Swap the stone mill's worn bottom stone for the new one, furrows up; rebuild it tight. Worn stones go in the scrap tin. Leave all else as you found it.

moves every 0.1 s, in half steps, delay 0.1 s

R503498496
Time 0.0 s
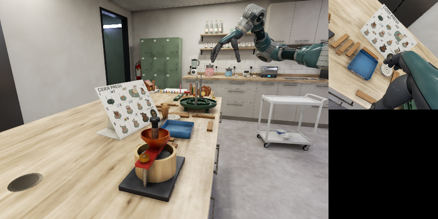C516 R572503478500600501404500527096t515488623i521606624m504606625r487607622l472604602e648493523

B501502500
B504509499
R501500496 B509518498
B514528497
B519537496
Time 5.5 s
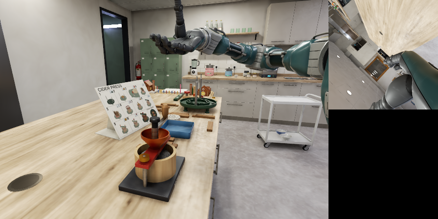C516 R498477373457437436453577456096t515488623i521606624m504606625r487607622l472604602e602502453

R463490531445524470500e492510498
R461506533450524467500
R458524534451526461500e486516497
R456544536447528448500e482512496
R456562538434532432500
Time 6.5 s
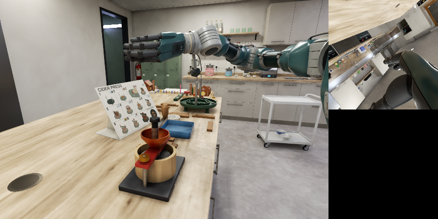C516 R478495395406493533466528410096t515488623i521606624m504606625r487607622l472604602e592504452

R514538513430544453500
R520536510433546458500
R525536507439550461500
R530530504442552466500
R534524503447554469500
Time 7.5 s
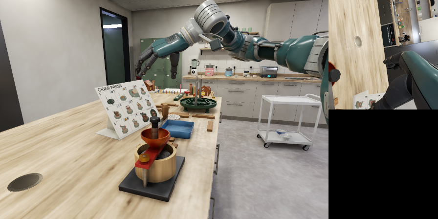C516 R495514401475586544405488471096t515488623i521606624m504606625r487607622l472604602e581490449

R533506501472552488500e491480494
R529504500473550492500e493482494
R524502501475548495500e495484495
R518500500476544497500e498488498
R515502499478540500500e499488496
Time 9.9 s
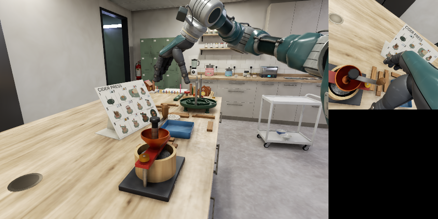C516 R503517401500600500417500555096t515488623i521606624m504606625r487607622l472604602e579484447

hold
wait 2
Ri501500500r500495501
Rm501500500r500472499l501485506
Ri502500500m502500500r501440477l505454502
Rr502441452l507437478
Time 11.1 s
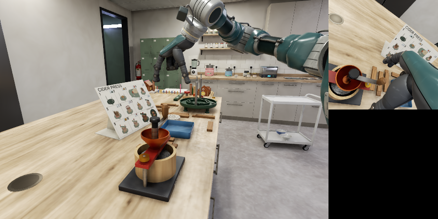C516 R503517400500600500417500555096t515488623i523606624m506606625r490540567l478539563e579484447

R493512494500522500500t500510501i501487501m500490500r500500499
R487522493500542500500t500511501i500486501m500488500e459490481
R484528491502558500500t500513500i500488500m500488500e444480472
R482530488502568500500t500512500i500489500m500488500e441460461
R484528489502570500500t500513500i500489500m500488500e443446452
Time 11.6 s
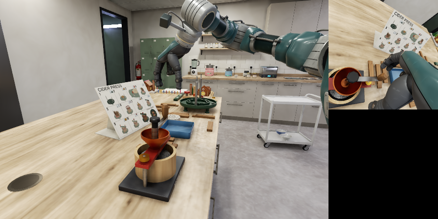C516 R499523399500600500443501582070t515504624i524587626m506590625r490540566l479539559e568479441

R485526493502572500500t500507500i500496500m500489500e448438446
R487524493502572500500t500505500i500496500m500495500e451438441
R487524493502572500500t500501500i500499500m500499500e452442435
R485524493502572500500t501515499i499491499m500494499r500500498l500500499e453448431
R485522493502572500500t500503500i500499500m501498500r500499500l500500501e454462434
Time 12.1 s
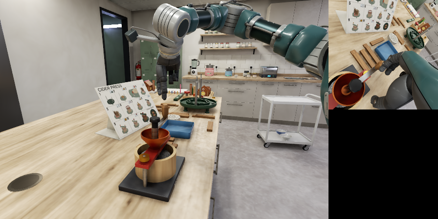C516 R496529398500600500496500600054t515512624i524580626m506581625r490540566l479539559e558467429

R486524491502570500500t500511499i500495499m500493499r500500499l500500499e453482441
R486526491502570500500t499495500i501504500m500502500r500500501l500500501e454498448
R484530491502570500500i500503500e454514456
R482530490500566500500e458528467
R484528491500554500500
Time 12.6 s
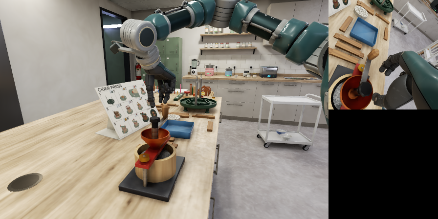C516 R491536396500600500555500583048t515516624i524579625m506579625r490540566l479539560e546462414

R489520494500538500500
R497510495
hold
hold
R500510498
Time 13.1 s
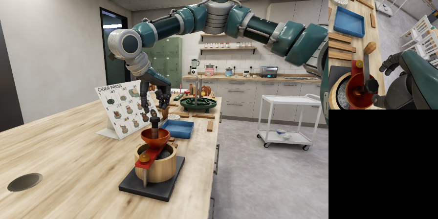C516 R489540395500600500573500569050t515515624i523579625m506579625r490540566l479539560e541467411

R496526497
R496536497
R499536496
R503530496
R505522497
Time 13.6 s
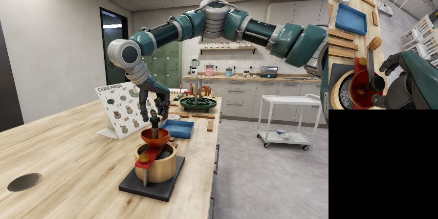C516 R488547395500600500572500569050t515515624i523579625m506579625r490540566l479539560e539471411

R502512498
hold
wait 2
Rt500503500i500497500m500498500
Rt500509500i500492500m500492500
Rt500512500i500488500m500489500
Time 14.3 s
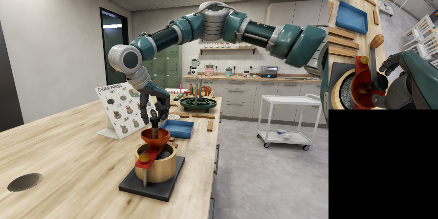C516 R488549396500600500572500569047t515516624i523578625m506579625r490540566l479539560e538473411

Rt500510500i500489500m500489500
Rt501508498i500496499m500497499r500500499l500500499
Rt503524492i499489497m500490496r500500497l500500497
Rt505540482i498482493m500483492
Rt505541481i497479493m499481492r500500497l501500497
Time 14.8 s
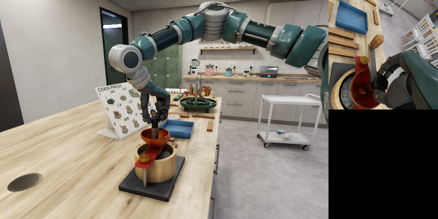C516 R489549396500600500572500569031t515524624i524570625m506571625r490540565l479539559e538473411

Rt505542480i497476492m499478491r500500497l501501498
Rr500500497l501501498
Rr500500497l500501498
Rt505541481r500500497l500500498
Rt504538483i497479493m500481492l500500498
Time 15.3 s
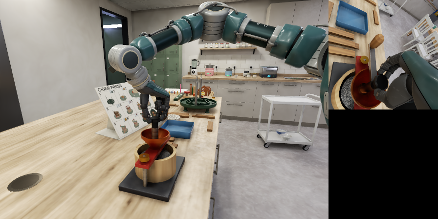C516 R488549395500600500572500569029t515526624i525570625m505570625r490540560l479540555e538473411

R503498496500494500500t504534486i497481494m500483493r500501497l500501498
R502498498500456500500t503532488i497482495m500484494l500501498e509484504
R502498500500414502500t503531488i497483495
R502498500500388502500t503530489m500485495r499501499l500501499e537466528
R502500500498384500500i498484496
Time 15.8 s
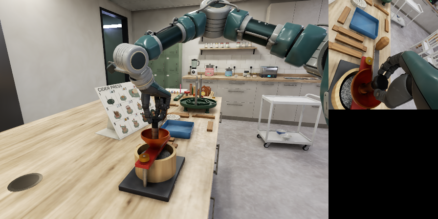C516 R488549395500600500550500587029t515526624i524570625m505570625r490541557l478541552e541469413

R500500500498384500500r499502499e552476545
R500502500498384500500e562502568
R500502498500382500500
R500502498498382500500t503530490i498486496m500487496
R499502496498382502500e591544586
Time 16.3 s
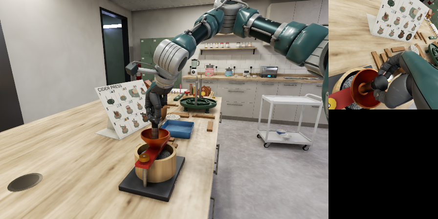C516 R489549396500600500451500587029t515525624i524569625m505569625r490543556l478542551e555466427

R499502496496386501500t503529490m501488496
R499502496496394501500i498487496
R499504496498402500500t503531489i498486496
R499504494498412500500t504534487i498484496m499486495e546520526
R499504494496420499500t504535486i498484495
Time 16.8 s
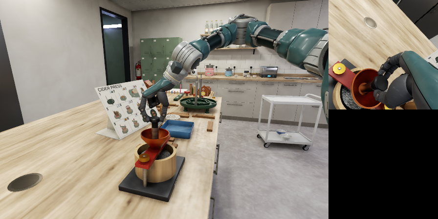C516 R489549396500600500401500511030t515524624i524569625m506569625r490543556l478542551e575475443

R499502494496426499500m500485494
R499502494496428501500t504535487m500486495e512552519
R498502491496426501500e500576518
R500500492496424499500e491590514
R498500491498418500500e476594505
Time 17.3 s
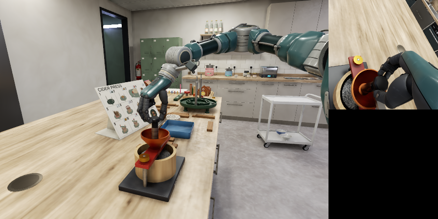C516 R489549396500600501415500447029t514524624i524568625m506569624r490543556l478542551e579484447

R497500493498404500500t504533488i498487496m500488496e453582490
R499498494496390499500
R497498493496382499500
R497498493496382499500
R497496493496382497500e402504439
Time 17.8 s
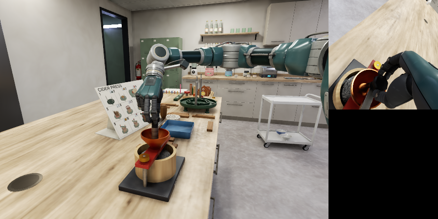C516 R489549397499600501484501401030t517524624i524568625m505568624r490543556l478542551e567500444

R499496494496382497500t500535487i498484496
R497496493496382497500t500535486i498483495m500487495
R499496494496382497500
R499496494498382498500t499532487
R499496494498394498500t498531488e450416435
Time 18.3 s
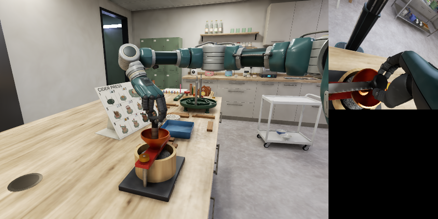C516 R489549396499600500576500435029t518526624i524570625m505570625r490543556l478542551e545501428

R501496494500434498500t498529489i497482495
R501496496500474498500
hold
R501496494500500500500
hold
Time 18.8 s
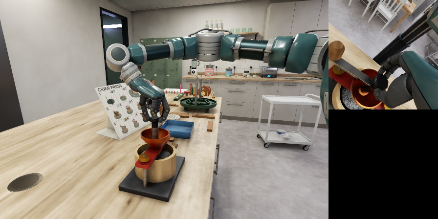C516 R488549396500600500598500480029t515526624i524571625m505571625r490543556l478542551e539491420

hold
Rt500521494i499488497m501489497
R501496494500502500500t500506498i500496499m500497499
R501496494500504500500t500499500i500501500m500501500
R499498494500514500500t500499500i499502500m499501500
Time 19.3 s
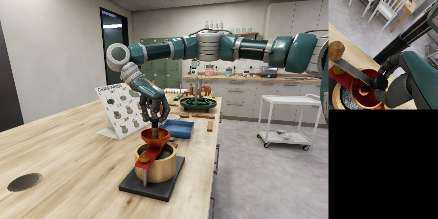C516 R489549396500600500598500480031t515525624i524571625m506572625r490543556l478542551e539490420

R501498494500554500500t500499500i499502500m500502500
R503498495500596500500t500498500i499502500m500502500e534506542
R505500497502622500500t500492500i500505500m500506500r500499502l500499501
R505500497502626498500t500490500i500506500m500505500r500498504l500498503e573502570
R505500495500628500500t501493500i500503500m501502500r500499503l501498506
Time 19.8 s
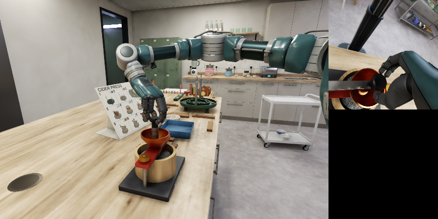C516 R488549396500600501564501423042t514520624i524577626m505577626r490542557l478542552e546491428

R503498495500628500500t500498501i500499500r500499506l500499504e594488568
R503500495500628500500l500500502
R503500495500624500500t500501500i500499500r500499505l500500502e594474548
R503500495500614500500t500501500
R501500494500600500500r500500502e560454516
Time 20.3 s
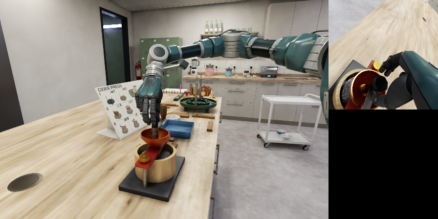C516 R488549396501600500462501408046t515516625i524577626m506577626r490540564l478540557e569488444

R501502494502590500500l501500501
R501500496502578500500
R503500496500568500500l501500501
R502500498500562500500
R502500498502564500500l500499501e497464485
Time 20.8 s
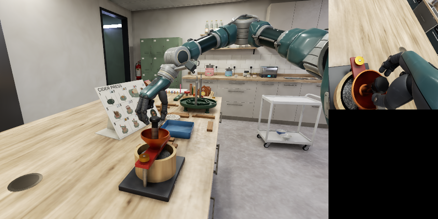C516 R488549396500600500411500454046t515516625i523577626m506577626r490540566l479540559e578475444

R501500496502566498500e493498496
R500500498502570500500e490532508
R500498500502572500500e483546511
R500498500502582500500e465544501
R500498498502600500500
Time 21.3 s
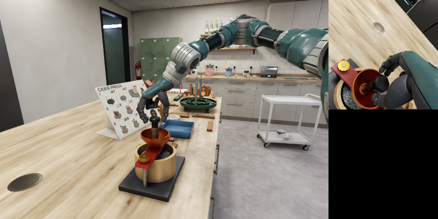C516 R489549396500600499401501511046t515516625i523577626m506577626r490540566l478539559e576475443

R499498496504614501500
R499496496504622501500e405484438
R500498498504626499500
R502498498504628499500e410488422
R502498498502628498500e419496424
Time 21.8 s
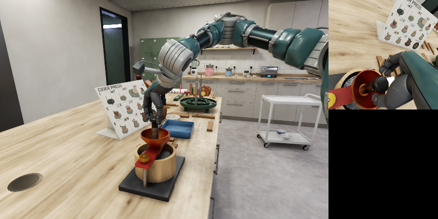C516 R488549396499600499457500590046t515516625i523577626m506577626r490540566l478539559e557475433

R502498498502626498500e430502431
R503500496502626498500e444500435
R503498496502626498500e452492435
R501496496502604498500e468490449
R501496496502558500500
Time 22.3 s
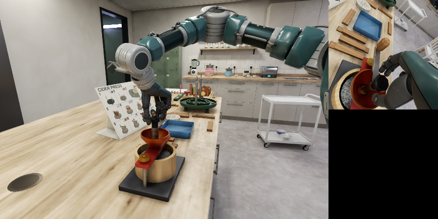C516 R488549396500600500561500579046t515516625i523577626m506577626r490540566l478539559e540474415

hold
hold
hold
Rt500505500i500494500m500495500
Rt500511500i500489500m500489500
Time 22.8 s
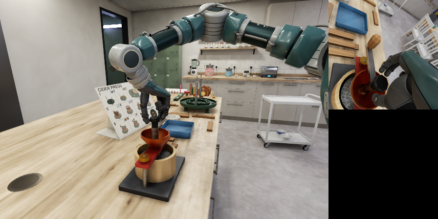C516 R489549396500600500573500569046t515516625i523577626m506577626r490540566l478539559e539473412

R501498496500496500500t500507499i500497499m500497499
R500498498500488500500t502521495i499490498m500490497r500500498l501500498
R500500498498450500500t504535487i498483495m499484493r500500497
R502500498498408500500t505543480i498477493m499478491l501501497e527472520
R504498499498382502500m499478491r500500497
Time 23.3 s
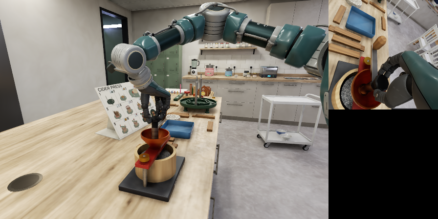C516 R488549396500600500546500589029t516525624i524569625m506571625r490540563l479539557e541471414

R504500499498378502500t505543479i497477492m499477490r500500497l501501498e550468543
R502500500498378500500l500500498
R502500500498380500500t503541481i497479493m500478491r500500497l500500498e569486561
R502502498498378500500t502537484i498481494m501481493l500500498e580516580
R502502498498378502500t500534486i499484495m501484494r500501497l500501498
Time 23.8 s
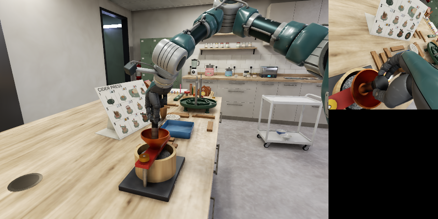C516 R488549395500600500454501589029t517525624i523568625m505569625r490540560l479540554e553465424

R500502498498378502500t500529489i498487496m500486495l500501498
R501502496498382500500t499527491i498489497m500488496r500501498l500501498
R501502496498396500500t499525492i498490497m500489496r500501498e574528548
R501502496496412501500l500501499
R501502496496420499500t499528491i499488497m501487496r500501499
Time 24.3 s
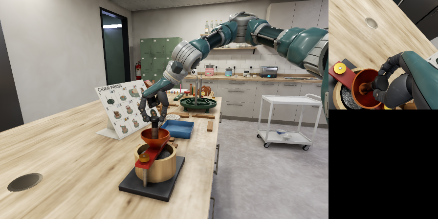C516 R489548396500600500400500503030t515524624i523568625m505570625r490542556l478541551e576474443

R501502496496426499500t501532488i499486496m500486495r500502499
R499502496498428500500t503538484i498483495m500482493e513538517
R499500496498430502500t504539484e510568522
R499500496498426502500e498590520
R499500496498418500500t503538484i498485495m500483494e482596511
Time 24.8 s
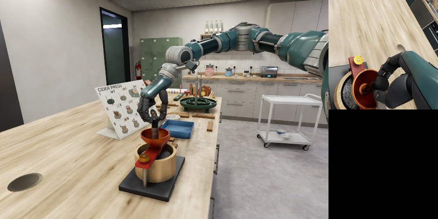C516 R489549396500600501418500443029t514524624i523567625m506569624r490543556l478542551e579486448

R497500495498412500500t503536486i498486496m500484495
R497498495496402499500t502534487i498487496m499485495
R497498495496388499500t502533488i499488496m499487495
R497498495496378499500t501531489i499489497m499487496
R497496495498376500500t500529490m500488496e399516443
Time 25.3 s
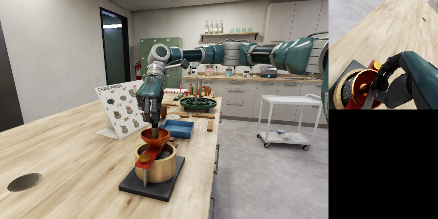C516 R489549396500600501492501400030t516524624i524568625m506569625r490543556l478542551e565499443

R497496495498376500500i498490497m500489496
R497496493498376500500i498488497m500488496e407500428
R497496493498378500500t498530490e415488426
R497496493498378498500t499533488i497485496m500485495e424454421
R499496494500378498500t499534487i497483495m499484494e441436427
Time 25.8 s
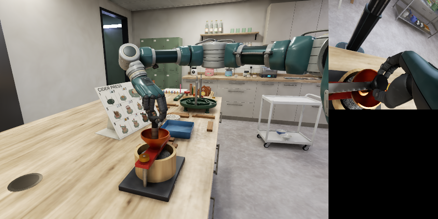C516 R489549396499600500577500437030t517525624i525569625m506570625r490543556l478542551e547499430

R499496494500378498500t499533488e456432434
R501496494500406498500t498531488i498483495
R501496494500452498500
Re496492491
Rt498530489i498484495m500484494
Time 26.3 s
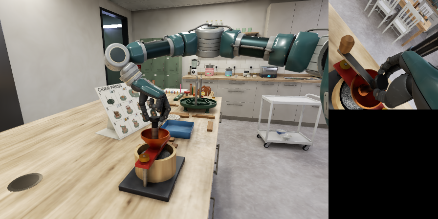C516 R489549396500600500600500506029t516525624i524569625m506570625r490543556l478542551e538487418

hold
Rt499528490i498486496m500485494
Rt499514497i498493499m500492498
Rt501500500i499500500m499500500
R502496492502502500500t500499500i500501500m500501500
R501498494500506500500t500499500i500502500m500501500
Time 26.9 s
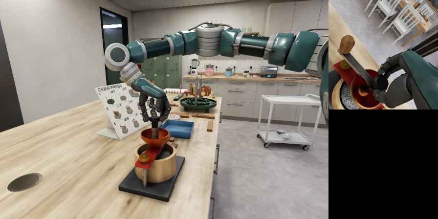C516 R489549396500600500600500506032t515524624i524570626m506572626r490543556l478542551e538486417

R501498494500536500500t500499500i500502500m500502500
R503498496502578500500t500497500i500502500m500503500
R503500496502610500500t500492499i499507499m500507499r500499502l500500502e528516541
R504500499502620500500t500493500m500504500r500498506l501498505
R505498497502622500500t500496500i499504500r500498504l501497505e559500563
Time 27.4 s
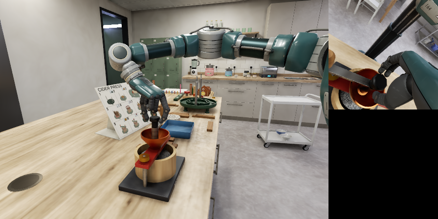C516 R488549396500600500588500452043t515518624i524576625m506577625r490543557l478542552e541488422

R505498495500624500500i500499500m500499500r500498507l501498505
R503498495500624500500l500500503e584490568
R503500495500622500500r500499505l500500502
R501500494502622500500l500500502e593476554
R503500495502624500500
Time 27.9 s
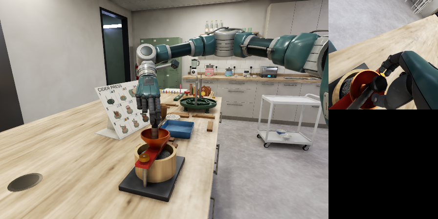C516 R489549396500600500500500400046t515516624i524577625m506578625r490540565l478539558e560487438

R503500495500614500500e576454526
R503500495500600500500
R501500496502588500500
R501500496502574500500e513420474
R501500496502560500500
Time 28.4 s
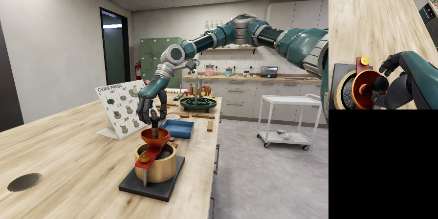C516 R489549396500600500422500438046t515516624i524577625m506577625r490540566l478539559e576474443

R500500498502550500500e492426460
R502500498502548500500
R502500498500548500500
R502498498500550500500e496500497
R500500498502558500500e495524513
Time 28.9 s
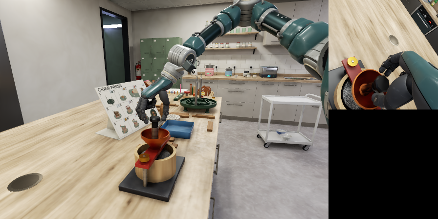C516 R489549396500600499403500476046t515516624i524577625m506577625r490540566l478539559e575458435

R498498498502564500500e491544523
R498498498502568500500e481552521
R500498498502582500500e465562513
R500498498502602500500e438550492
R500498498504618501500
